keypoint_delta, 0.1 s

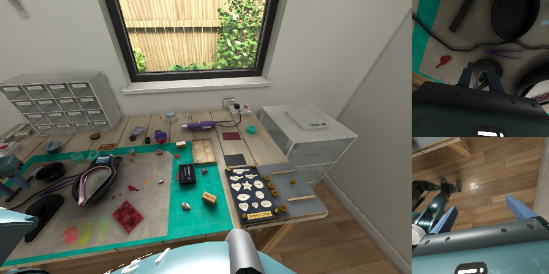R 497 331 59, 0 100 -2, 99 1 12, 110. L -642 458 271, 0 100 -2, 85 1 52, 33. Base. Head 11 40. Camera 545, 0 64 77, 100 0 0

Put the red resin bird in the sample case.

R500500500 L489503487491500513513500487
